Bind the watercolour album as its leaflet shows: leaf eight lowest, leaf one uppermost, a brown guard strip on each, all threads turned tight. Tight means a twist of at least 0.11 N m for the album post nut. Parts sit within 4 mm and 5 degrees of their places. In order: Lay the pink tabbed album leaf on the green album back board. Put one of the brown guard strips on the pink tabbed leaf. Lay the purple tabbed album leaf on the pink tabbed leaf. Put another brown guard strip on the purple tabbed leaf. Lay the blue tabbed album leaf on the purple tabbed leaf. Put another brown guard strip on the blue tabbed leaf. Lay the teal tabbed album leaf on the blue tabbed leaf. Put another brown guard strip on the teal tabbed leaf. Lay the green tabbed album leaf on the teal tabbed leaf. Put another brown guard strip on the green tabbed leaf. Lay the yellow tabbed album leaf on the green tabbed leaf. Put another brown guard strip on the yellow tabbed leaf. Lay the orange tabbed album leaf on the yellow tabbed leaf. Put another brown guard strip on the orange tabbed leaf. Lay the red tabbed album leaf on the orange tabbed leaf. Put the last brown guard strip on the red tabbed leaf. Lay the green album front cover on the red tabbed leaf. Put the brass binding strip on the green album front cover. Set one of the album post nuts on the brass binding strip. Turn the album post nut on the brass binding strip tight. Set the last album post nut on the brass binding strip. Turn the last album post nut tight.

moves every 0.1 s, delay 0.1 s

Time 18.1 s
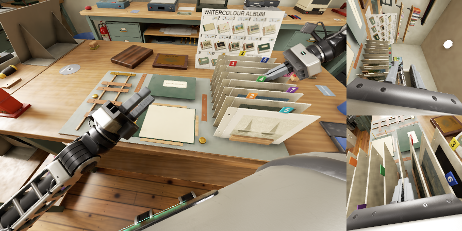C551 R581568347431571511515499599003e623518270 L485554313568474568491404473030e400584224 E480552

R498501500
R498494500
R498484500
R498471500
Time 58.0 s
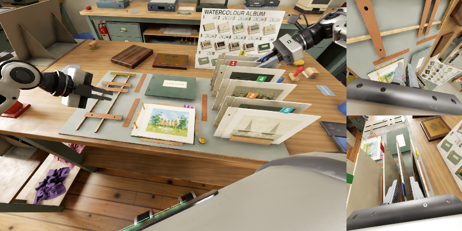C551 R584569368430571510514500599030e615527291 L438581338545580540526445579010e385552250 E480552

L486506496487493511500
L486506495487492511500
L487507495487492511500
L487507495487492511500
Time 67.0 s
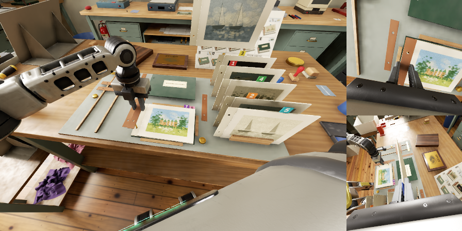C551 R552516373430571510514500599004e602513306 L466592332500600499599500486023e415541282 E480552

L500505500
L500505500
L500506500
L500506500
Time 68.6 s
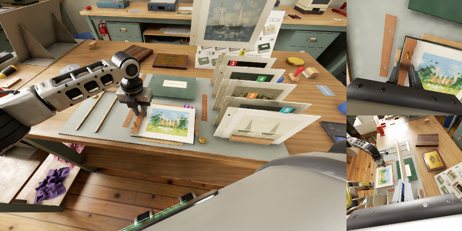C551 R552516373430571510514500599004e602513306 L467601332500600499599500486023e416546281 E480552

hold
hold
L500501500500500500510
hold
hold
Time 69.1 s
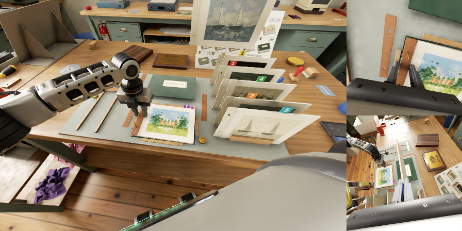C551 R552516373430571510514500599003e602513306 L466601332500600499599500486032e416546281 E480552

hold
L501494500
L501483500
R499501499499501500500 L501471500501500499500
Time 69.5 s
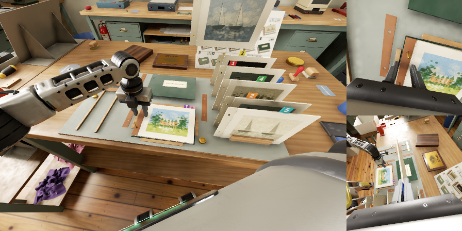C551 R552516373430571510514501599003e602513306 L467596332500600499599500486033e416544281 E480552

R496502497497501501500 L503464500502498498500e494482501
R493504496494501502500 L507469500505496494500
R491505495491501502500 L511483500507493490500
R489505493489501503500 L513494500509492488500
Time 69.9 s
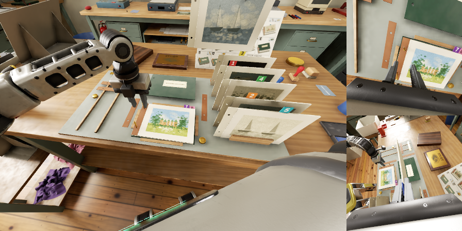C551 R548517371428570503516512598004e601513307 L470585332511599508599490493033e412540280 E480552

R487506492488501503500 L514497501510491488500
R487507492488502503500 L514497501509491488500
R487507492488502503500 L514496501509492487500
R487507492487502503500 L513496501510492487500
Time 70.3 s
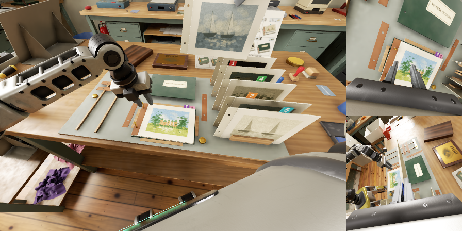C551 R543520368425566494517528594003e600515308 L476584332525594523596474502033e406546275 E480552

R487507492487501503500 L514495501510491488500
R487506493488501503500 L514496501510491488500
R487506493488502503500 L513495501510491487500
R487506492487502503500 L513495500510492487500
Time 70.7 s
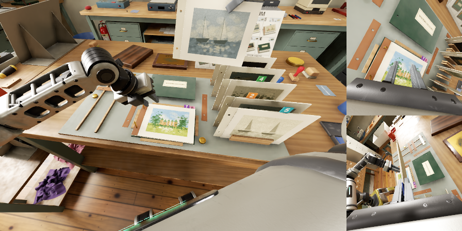C551 R537523365422560483518547587003e599517309 L482581332538583541589455510033e403552270 E480552

R487507492487502503500 L513495500510492488500
R487508493487502504500 L513495501509491488500
R487508493487501504500 L512494500509491487500
R488508492488501503500 L510493499510493486500
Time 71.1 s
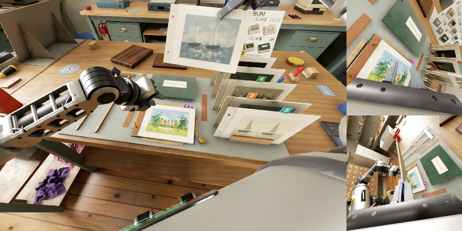C551 R532527361419552474517564575003e598520310 L488579332546568558577437513033e402560265 E480552

R487509492488502503500 L508492498510494486500
R487510493487502503500 L507490496509495486500
R488510493487502503500 L505489494509496485500
R487510493488502503500e500503501 L502488492509498484500
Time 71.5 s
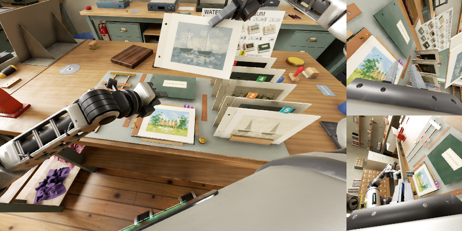C551 R525532357415541466515580559003e598523311 L491574330555544571557418507033e402570257 E480552

R487510493488501503500 L500486490508500484500
R488509493488501503500 L498485488508501484500
R488510494488502503500 L496485487508502484500
R489509495489502503500 L495484487508502484500
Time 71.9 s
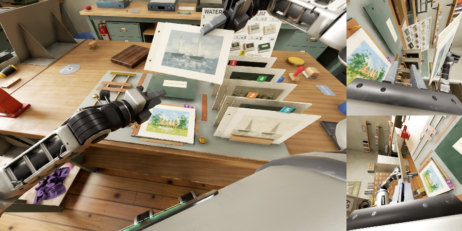C551 R520536355413530462513589543003e598525311 L489567325564520574535407495033e399576245 E480552

R490508495490501503500 L495484487508502484500
R492507495491501502500 L495484486508503484500
R493506496493501501500 L494484486508503484500
R495504497494501501500 L495483486508503484500
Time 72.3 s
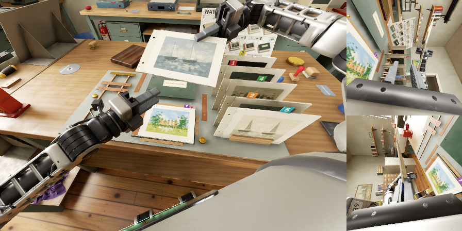C551 R516538353411524460511594532003e598527311 L487561319569498572514402484033e397580233 E480552

R495504498495500501500 L495483487508502484500
R497503499497500501500 L501483494507502486500
L512483507506502489500
L519484517504501493500
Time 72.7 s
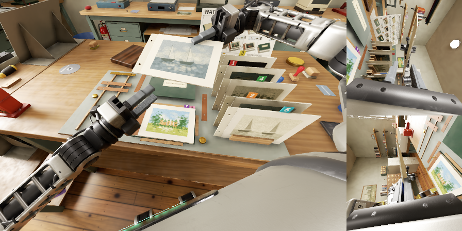C551 R515540353411521459510596528003e598528311 L488553318569476569493404474033e402585230 E480552

L521488520
L519492518
L514495514500500500500
L509497508
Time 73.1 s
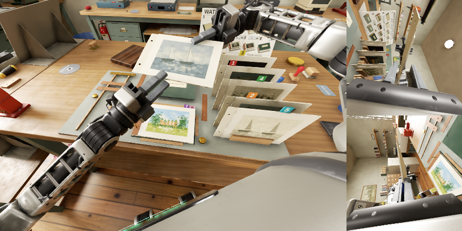C551 R515540353411521459510596528003e598528311 L496549325568473568491404472033e410587240 E480552

L504499503
hold
hold
L500500500500500500467
hold
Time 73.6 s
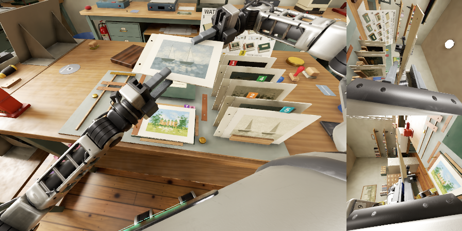C551 R515540353411521459510596528003e598528311 L498549326568474568491404472033e412588241 E480552

hold
hold
hold
hold
R500500500500500500527
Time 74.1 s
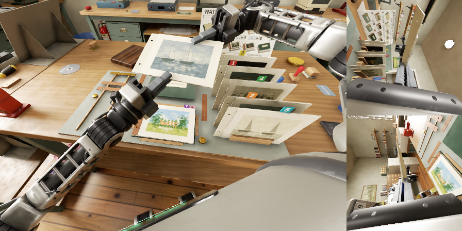C551 R515540353411521459510596528004e598528311 L498549326568473568490404472003e412588241 E480552

hold
hold
hold
R506499502
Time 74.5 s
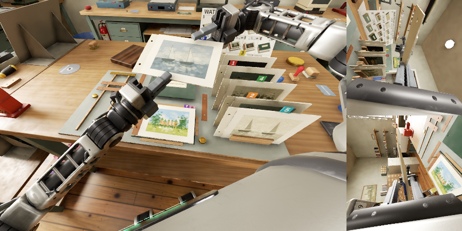C551 R515540353411521459510596528031e598528311 L498549326568474568491404473003e411588241 E480552

R516496507
R527494512502500500500
R534492513504500499500
R529493506508499498500 L499503498499499500500
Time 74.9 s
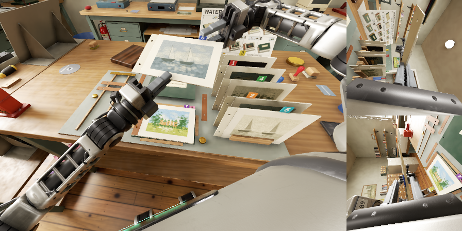C551 R528537357411523460511594532031e598528311 L497549326568474568491404473003e411588241 E480552

R514498496513498497500 L497509493497498500500
R503501488517497496500 L495515488495497499500
R500500486518497496500 L493520485494496499500
R501501487518498496500 L493525483493496500500
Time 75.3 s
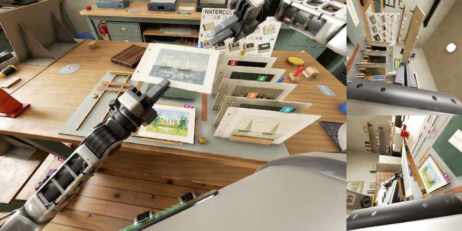C551 R530537353414536464514584552031e603526307 L495555321565479573491403479003e413592232 E480552

R501501487517498496500 L492528481492495500500
R500501487517498496500 L491529479491495500500
R500500487518498496500 L492529479491495500500
R500500487518497496500 L493528481492495500500
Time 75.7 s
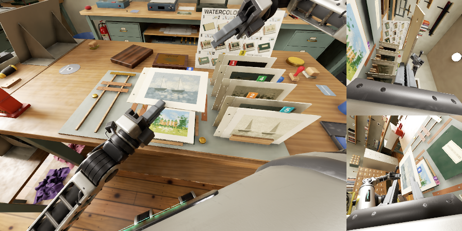C551 R530537348418550473517566573031e609524300 L492568313559489580493401492003e416595214 E480552

R501501487517497496500 L494527484494496500500
R501500488517498496500 L495526489495497500500
R501499488517498496500 L497524493497498500500
R500500488517497495500 L499521497
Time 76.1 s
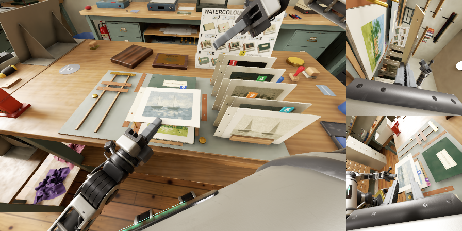C551 R530537341423563487517540590031e613524294 L489581307555496583493400500003e419595203 E480552

R500500488517497495500 L500518499
R500499489517498496500 L500515500
R501500489516498497500 L500511500500500500500
R501500490514498497500 L500506500
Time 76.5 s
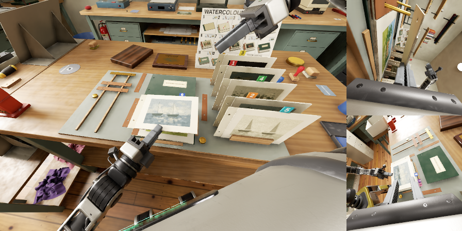C551 R530537336427569501516515598031e617524288 L489587307555496583493400500003e419595201 E480552

R501499492512498497500 L500503500
R500499494509499498500
R500499495507499498500
R500500496505499499500 L500499500
